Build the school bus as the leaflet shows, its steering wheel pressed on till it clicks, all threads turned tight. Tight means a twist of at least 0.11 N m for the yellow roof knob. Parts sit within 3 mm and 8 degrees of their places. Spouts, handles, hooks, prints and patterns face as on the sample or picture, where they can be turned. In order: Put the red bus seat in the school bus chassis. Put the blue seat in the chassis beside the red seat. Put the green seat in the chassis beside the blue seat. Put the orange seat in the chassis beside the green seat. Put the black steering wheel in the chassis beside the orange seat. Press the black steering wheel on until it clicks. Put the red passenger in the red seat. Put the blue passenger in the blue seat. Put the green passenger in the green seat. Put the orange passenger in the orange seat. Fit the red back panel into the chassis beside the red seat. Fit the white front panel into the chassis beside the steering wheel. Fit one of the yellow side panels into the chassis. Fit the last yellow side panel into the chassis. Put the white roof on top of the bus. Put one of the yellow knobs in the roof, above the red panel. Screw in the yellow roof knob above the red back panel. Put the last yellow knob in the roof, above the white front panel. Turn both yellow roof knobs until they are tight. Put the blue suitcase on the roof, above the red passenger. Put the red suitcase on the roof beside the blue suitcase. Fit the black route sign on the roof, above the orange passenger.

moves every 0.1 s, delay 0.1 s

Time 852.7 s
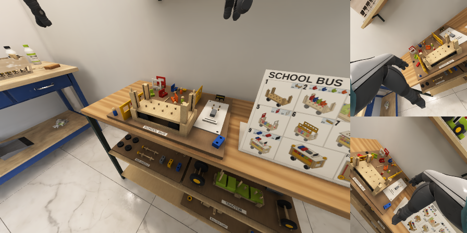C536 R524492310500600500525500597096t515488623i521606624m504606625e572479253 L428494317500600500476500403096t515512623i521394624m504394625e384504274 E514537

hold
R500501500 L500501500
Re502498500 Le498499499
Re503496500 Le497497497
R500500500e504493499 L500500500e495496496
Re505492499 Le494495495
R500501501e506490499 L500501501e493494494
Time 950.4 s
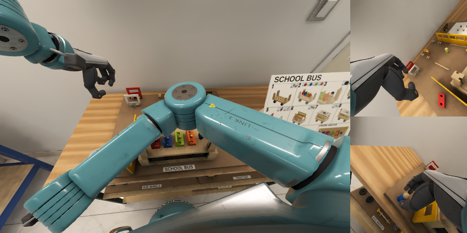C549 R444605282499600504472496596030t515524625i524569625m506569625e508549302 L449555326500600500485499401018t517476606i517430608m506457574e386522261 E484550

Rt500504500i500495500m500495500
Rt500505500i500495500m500495500
Rt499505500i500495500m500495500
Rt499505500i500495500m500495500
Rt500505500i500495500m501495500
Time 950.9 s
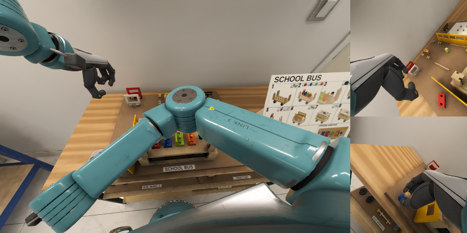C549 R444606282499600504472496596015t515531625i524561625m506561626e509551301 L449555326500600500485500401018t517476606i517430608m506457574e386522261 E484550

Rt500505500
Rt500503499i500499499m500499499
R500500500t501507498i499498499m499497498
hold
Rt501508498i499496499m500495498
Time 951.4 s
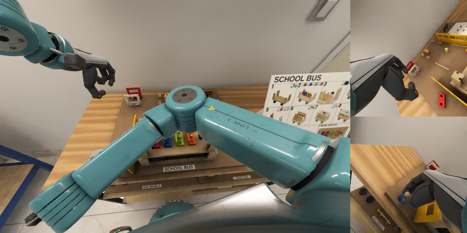C549 R444606282499600504472496596009t515534625i524558625m506558625e509551301 L449555326500600500485500401018t517476606i517430608m506457574e386522261 E484550

R500496500i500495499e500502500
R500487500t500509497e500501500
R501477501t500510497i499495499m500494498
R502469501
R505462502500501499500e499475504
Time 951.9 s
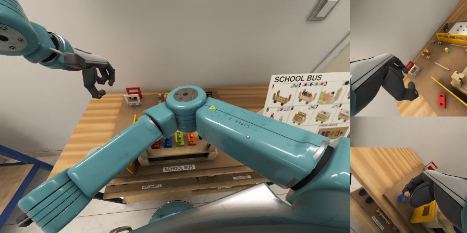C549 R444600282498600504472496596007t515535624i524557626m507557625e509550302 L449555326500600500485500401018t517476606i517430608m506457574e386522261 E484550

R507456504500502499500e500458506
R512453505500504500500e504447507
R517453507500505500500e511443507
R522455510500506500500e517445506
R527459512500508500500e523444505
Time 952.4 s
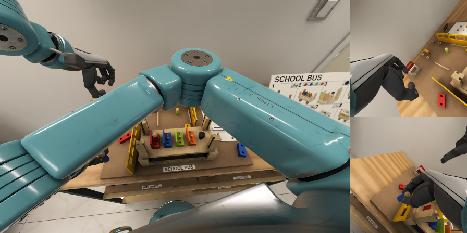C549 R449578285499600504477496597007t515535624i524557626m507557626e511529305 L449555326500600500485500401018t517476606i517430608m506457574e386522261 E484550

R533465514500509499500e528446502
R537470517500510499500e534450501
R541478519500512499500e539453499
R545486520500513500500i499495498e542457496
R546496520500513500500e541465495
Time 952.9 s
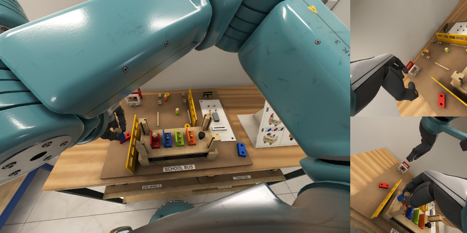C549 R467560292500600504494496600007t515535624i524557626m507557626e528501306 L449555326500600500485499401018t517476606i517430608m506457574e386522261 E484550

R545507520499513499500t501509497e536482501
R541517519499512499500
R535526516500510500500
R526530512500507500500t501510497
R516530508500505499500
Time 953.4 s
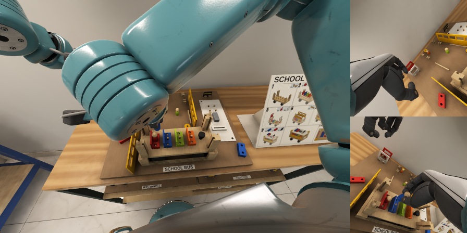C549 R490565302500600504516496599007t515535624i524557625m507557626e546494308 L449555326500600500485500401018t517476606i517430608m506457574e386522261 E484550

R508527504
R503522502
R502514501
R501506500
hold
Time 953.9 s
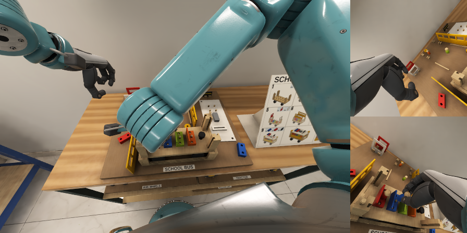C549 R495578304501600504520496598007t515535624i524557625m507557626e545501312 L449555326500600500485500401018t517476606i517430608m506457574e386522261 E484550

R499500500500501500500
hold
R500500500
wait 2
R500501500501500499500
R500503500502499497500
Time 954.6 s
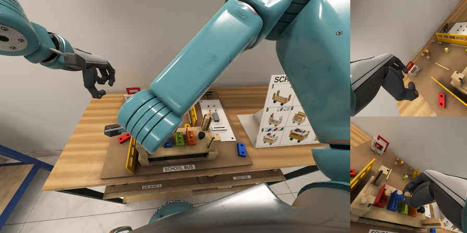C549 R495578304501600504521496598007t515535624i524557625m507557626e545501313 L449555326500600500485500401018t517476606i517430608m506457574e386522261 E484550

R500504500502499496500
R500504500501500496500
R500507499
R499511499500500499500
R499510500
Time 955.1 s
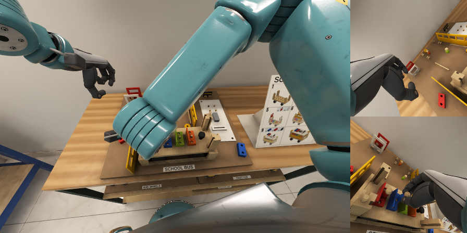C549 R495581304506600506520493598007t515535624i524557625m507557626e541502312 L449555326500600500485500401018t517476606i517430608m506457574e386522261 E484550

R499507500e495502499
R500505500e496500498
R500505500
R500505500
R500504500
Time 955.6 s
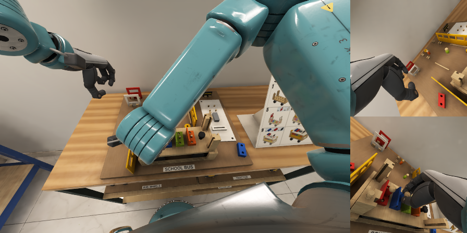C549 R495585304507600506520493598007t515535624i524557625m507557626e539503312 L449555326500600500485500401018t517476606i517430608m506457574e386522261 E484550

hold
hold
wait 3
Rt500505498i500498499m500497498
R500499500t499500500i500499500m500499500
Rt500499500i500501500m500501500
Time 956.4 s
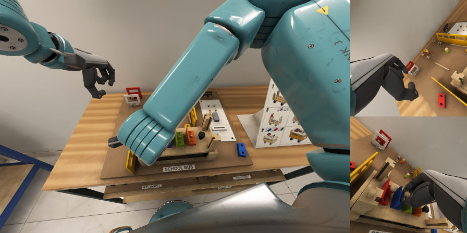C549 R495586304507600506520493598007t515535624i524557625m507557625e538504312 L449555326500600500485500401018t517476606i517430608m506457574e386522261 E484550

Rt500499500i500502500m500502500
Rt500498500i500503500m500503500
Rt500497500i500503500m500503500
R500499500t500492500i499509500m500509500
R500497500t500487500i499513500m500513500
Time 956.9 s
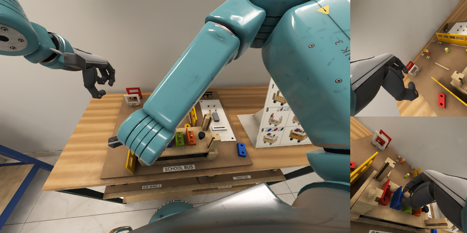C549 R495585304507600506520493598014t515531624i524561626m507561626e538504312 L449555326500600500485500401018t517476606i517430608m506457574e386522261 E484550

R500491500t500487500i500514500m500514500
R501485501
R502478506500498500500
R503475514500496500500
R506483530500491501500
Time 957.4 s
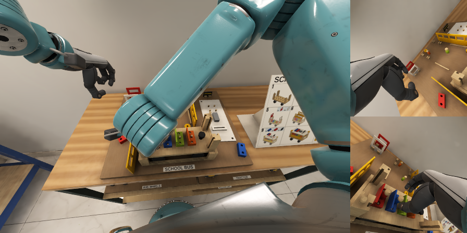C549 R495578306507600506518493598043t515517624i524576626m507576626e542501312 L449555326500600500485500401018t517476606i517430608m506457574e386522261 E484550

R509494545500487502500
R511503552499485502500e552510508
R511508552499484502500e549513505
R510512551500484502500
R510517549500485502500
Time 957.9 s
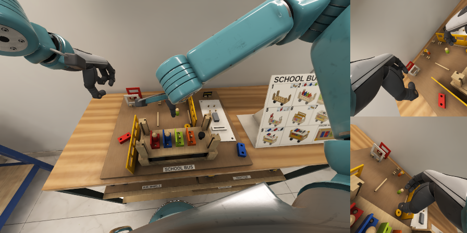C549 R500577330502600505494495600044t515517624i524576626m507576626e566503314 L449555326500600500485500401018t517476606i517430608m506457574e386522261 E484550

R509524545499487502500
R507529539499488502500
R505530529500491501500e511520504
R504530519500494501500e503516504
R501525509
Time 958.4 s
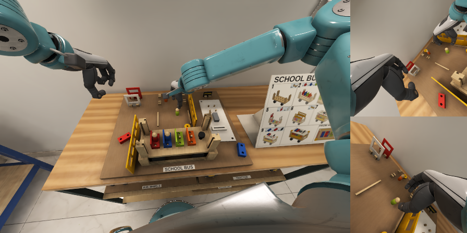C549 R504590350499600504473496596044t515517624i524576626m507576626e579515316 L449555326500600500485500401018t517476606i517430608m506457574e386522261 E484550

R500519504
R500511501
R500504500500500500500
hold
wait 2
R500508500t500507500i500494500m500494500
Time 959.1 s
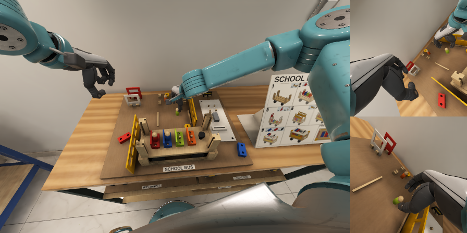C549 R505597352498600504472496596044t515517624i524576626m507576626e579519318 L449555326500600500485500401018t517476606i517430608m506457574e386522261 E484550

R500515500
R500517500i500494500m500494500
R500515499t500505500i500494500m500494500
R500512499t500504500i500494500m500494500
R500509500t500504500i500494500m500494500
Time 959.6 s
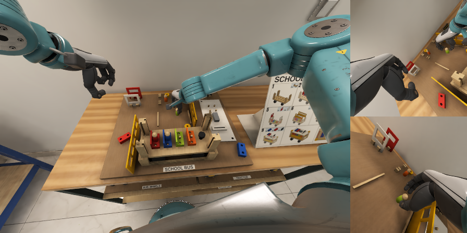C549 R505603351498600504472496596029t515524624i524569626m507569626e578523319 L449555326500600500485500401018t517476606i517430608m506457574e386522261 E484550

Rt500504500i500494500m500494500
Rt500505500i500494500m500494500
Rt500505500i500494500m500494500
Rt500505500i500495500m500495500
Rt500505500
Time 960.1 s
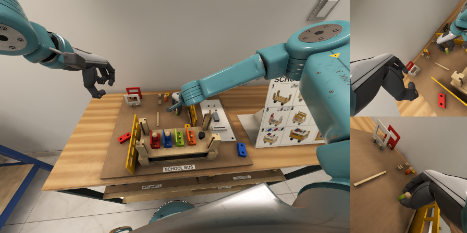C549 R505606351498600504472496596013t515531625i524559626m507559626e578525319 L449555326500600500485500401018t517476606i517430608m506457574e386522261 E484550

Rt500502499m500498499
Rt500505498i499497499m499496498
Rt500506498
Rt500508498i499496498m499495498
Rm500495498
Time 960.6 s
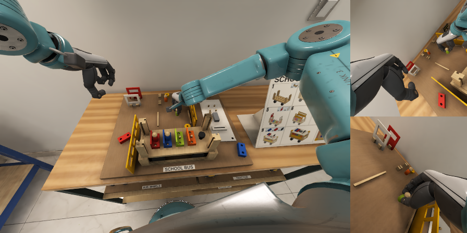C549 R505605351498600504472496596008t515533624i524556626m506557626e578525319 L449555326500600500485500401018t517476606i517430608m506457574e386522261 E484550

hold
R500496500
R500489500e501489498
R500480498
R500472494500502499500
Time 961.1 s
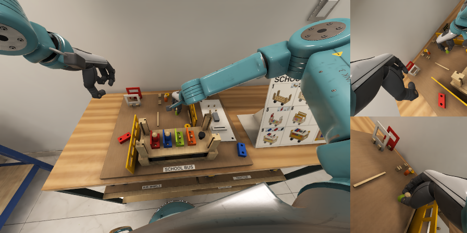C549 R505604352498600504472496596007t515534624i524555625m507557626e578523319 L449555326500600500485500401018t517476606i517430608m506457574e386522261 E484550

R501466487500504499500
R501463479500507500500
R501465470500510500500e497477494
R501470462500512500500t500509497m499494497e490475494
R500477457500513500500t500510497i499496499m499493497e485478496
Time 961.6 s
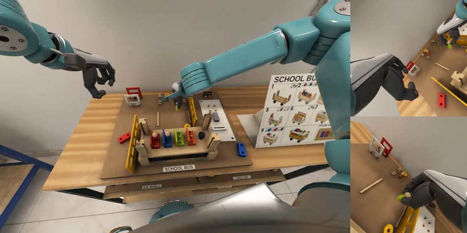C549 R505587343499600504481495598007t515534624i524555625m507557626e579513316 L449555326500600500485499401018t517476606i517430608m506457574e386522261 E484550

R501483454499514500500e479482497
R501487453499514500500e473483497
R501492454500514499500
R500496459500513499500
R500499466499511500500
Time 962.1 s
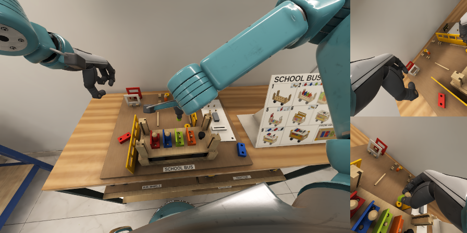C549 R505577319500600505506495600006t515534624i524555625m506557626e568503314 L449555326500600499485499401018t517476606i517430608m506457574e386522262 E484550

R500502473499509500500
R501504480500506500500t500508498i499497499
R500504488500504500500t499506498i499498499m500495497
hold
R500501499
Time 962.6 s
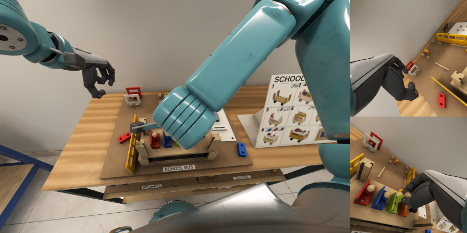C549 R506578306500600505520495598006t515534624i524555625m506557626e556501314 L449555326500600500485500401018t517476606i517430608m506457574e386522261 E484550

hold
hold
hold
R499502500500500498500
R499504500500499496500
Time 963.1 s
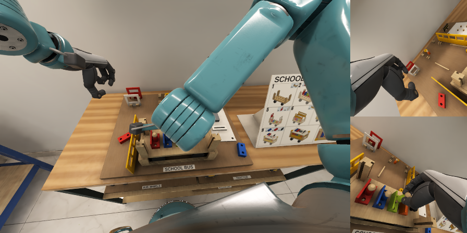C549 R506578306501600505521495598007t515534624i523555625m506557626e555502314 L449555326500600500485500401018t517476606i517430608m506457574e386522261 E484550

R499505499501499495500
R499505499501500495500
R500508499
R500511500
R500510500
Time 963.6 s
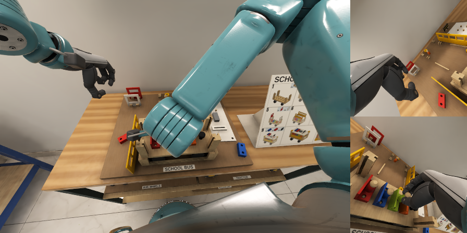C549 R506581306508600506520493598007t515534624i523555625m506557626e550503314 L449555326500600500485500401018t517476606i517430608m506457574e386522261 E484550

R499507500
R499505500
R500505500
R500505500
R500504500e497499499
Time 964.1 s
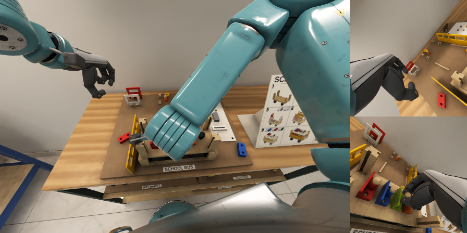C549 R505585305508600506520493598007t515534624i523555625m506557626e548505315 L449555326500600500485500401018t517476606i517430608m506457574e386522261 E484550

hold
hold
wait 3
Lt500500501i500499502m500500501
Lt501505509i500491511m499499512
Lt501518516i501478517m499491532
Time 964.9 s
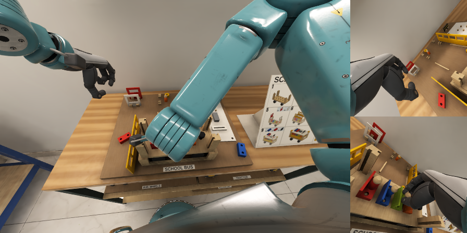C549 R505586306507600506520493598007t515534624i523555625m506557625e548505315 L449555326500600500485500401018t517476607i517430608m506457574e386522261 E484550

Lt500529515i505470513m499463546
Lt501528508i505477505m501441537
Lt499519501i505488500m501454518
Lt498509499i503495500m501472503
Lm501488500
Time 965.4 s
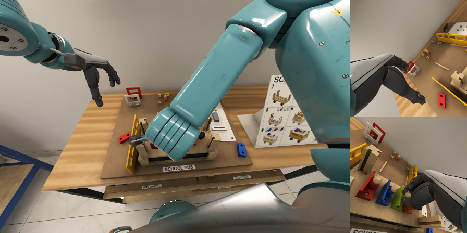C549 R505586306507600506520493598007t515534624i523555625m506557625e548505315 L449555326500600500485500401093t518509624i522396625m506406626e386522261 E484550

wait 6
Ri500499500m500494497
hold
hold
R500500500t499504500m500496499 L503506504t500490502i500505501m500505500
Rt500501500i500500499m500499500 L507513509501501500500t500485502i500511501m500510500
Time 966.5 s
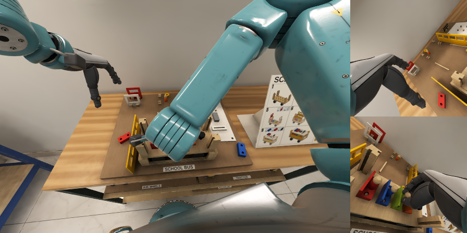C549 R505586306507600506520493598007t515534624i524555625m506557625e548505315 L449555326500600500485500401096t516512623i523396625m507394626e386522261 E484550

Rt500499500i500501500m500501500 L513517518t500485501i500510500m500511500
Rt500498499i500502500m500502499 L520517527501501500500t499489500m500511500
Rt500498499i500503500m500503499 L526516535501502500500t499491500i501506499m500511500
Rt500497500i500503500m500503500 L530516540t500488500i501510500m500511500
R500499500t500494500i500509500m500508500 L531516542501502500500t500489500i500511500m500512500
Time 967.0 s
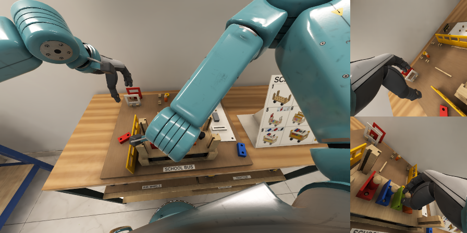C549 R505586306508600506520493598011t514532624i524557625m506559625e548505315 L457563337500600501483501401069t515494625i523409626m507409626e394526271 E484550

R500497500t501496500 L532516542502502500500i500511500m500511500e540506527
R500491500t501498501 L532517542502502499500t500499499i500501499m500502499e541507524
R501484502500499500500m500501500 L531519542502502499500i500501500m500502500e543510521
R505476510500497500500 L530522541502502500500t500501500i500501500m500502500
R509471519500493500500 L529525539502502500500t500496500i500505500m500505500
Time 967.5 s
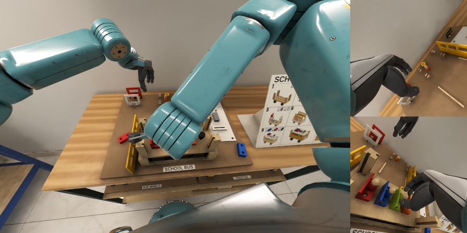C549 R505582306508600506519493598024t515527624i524566625m506567625e550503314 L474572359501600501480501402049t515484624i524420625m507421625e416530284 E484550

R516472530499488501500 L527530535502502500500t500500501i500501500m500501500
R522475538499484501500 L523533530502502500500t500496500i500502500m500502500
R528481540499482501500 L516534522t500501500m500499500
R530485537499481501500 L510532515t500500499i500501500
R531488532499480501500e570520475 L505527508t500501500m500499500
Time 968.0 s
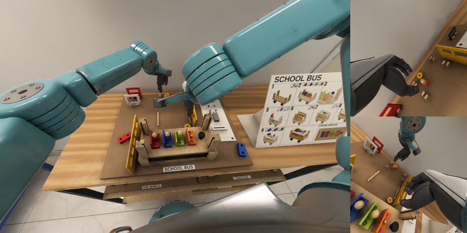C549 R515569322505600505497495600023t515528625i524566625m506566625e582501310 L487588376501600503477503403043t515482625i524424625m507424625e441540289 E484550

R533491527499480501500 L502521504
R535493522498481501500 L500511502501500500500
R537496517498481500500 L500504500
R538497511499480500500
R539498506499481500500
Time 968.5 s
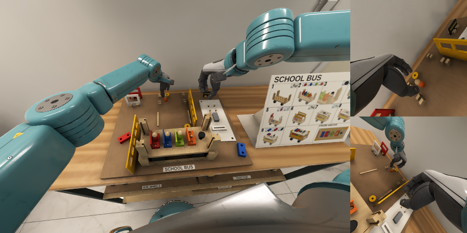C549 R532564335501600503462498593023t515528625i524566625m506566625e613515295 L488597378501600504477504403044t515483624i524424625m507423625e448545289 E484550

R537500502498482500500
R533502499498484500500
R526503497499488499500
R519504496500492499500
R510503497500495499500
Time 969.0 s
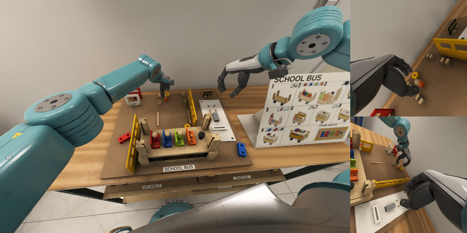C549 R550564336500600500437499578023t515528625i524566625m506566625e627529279 L488597378501600504477504403044t515483625i524424625m507423625e447545289 E484550

hold
hold
hold
hold
L501508500t500497500i500503500m500503500
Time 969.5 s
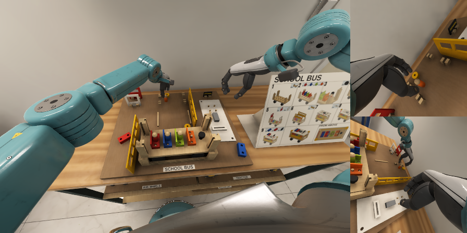C549 R553565335500600500433500575023t515528625i524566625m506566625e628531277 L488597378501600504477504403044t515483625i524424625m507423625e447545289 E484550

L501515500t500495500i500505500m500505500
L501517500t500495500i500505500m500505500
L501515500t500495500i500505500m500505500
L500512500t500496500i500505500m500505500
L500509500t500496500i500505500m500505500
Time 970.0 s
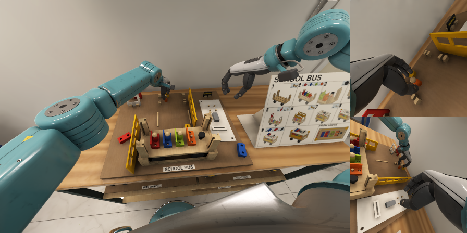C549 R553565335500600500433500575023t515528625i524566625m506566625e628531277 L489603378501600504477504403033t515478625i524429625m507429625e450548288 E484550

Lt500495500i500505500m500505500
Lt500495500i500505500m500505500
L500500500t500495500i500505500m500505500
Lt500495500i500505500m500506500
Lt500495500i500505500m500506500
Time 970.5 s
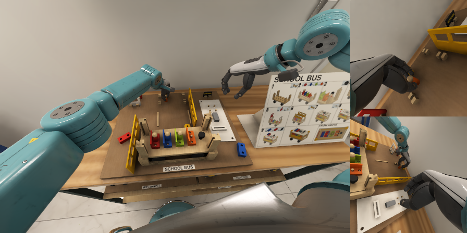C549 R553565335500600500433500575023t515528625i524566625m506566625e628531277 L489606378501600504477504403019t516471625i524437625m507437626e451549288 E484550

Lt500495500i500505500m500505500
Lt500495500
Lt500497499i500502499m500501499
Lt500493497i499503498m500503498
hold
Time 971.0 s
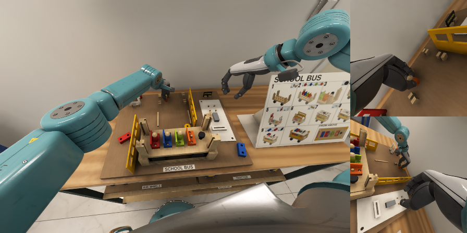C549 R553565335500600500433500575023t515528625i524566625m506566625e628531277 L489605378501600504477504403009t515467625i524442626m507443626e451549288 E484550

Lt500492498i499504499m499504499
L500496500t501492498i499505499m499505498
L500487500
L501476497t501493498m500504499
L503467492e476481503
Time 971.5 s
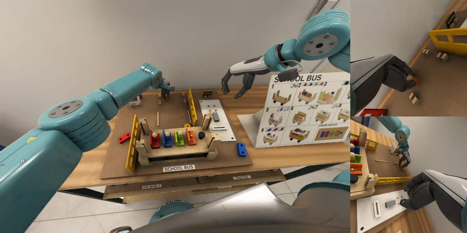C549 R553565335500600500433500575023t515528625i524566625m506566625e628531277 L489603378501600504477504403007t515465624i524442625m506444625e450548288 E484550

L507463483
L511461473
L514464464t501492498m500504498
L517469458t501490497i499505498
L519476454i499506498e481482497
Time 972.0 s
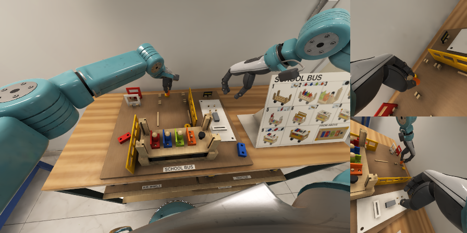C549 R553565335500600500433500575023t515528625i524566625m506566625e628531277 L493584367500600505477505403007t515465624i524442625m506444626e435537289 E484550

L520481452499499500500e487483497
L520485450e491486497
L521488450m500505497e496489498
L521491450e500491499
L521495449499499500500e505492500
